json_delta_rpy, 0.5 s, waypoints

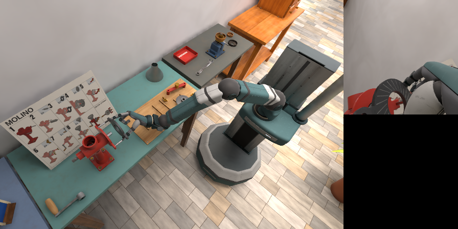R 762 -425 165, 99 -7 -9, 0 -78 63, 60, tips 14 -4 124, 14 97 125, 6 45 63. Base. Camera 943 3 944, -44 -34 -83, -70 71 9

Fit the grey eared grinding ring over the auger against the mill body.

{"arm": {"position": {"x": 5.4, "y": 0.7, "z": 0.4}, "rotation": {"roll": 0.0, "pitch": 0.0, "yaw": 0.1}, "grip": 0.47, "thumb": {"thumb_x": 1.6, "thumb_y": 18.9, "thumb_z": 1.7}, "index": {"index_x": 1.8, "index_y": -17.8, "index_z": 1.4}, "middle": {"middle_x": 0.0, "middle_y": 0.1, "middle_z": 0.0}}, "base": {"forward": 0.1, "left": 0.0, "turn_left": 0.0}}
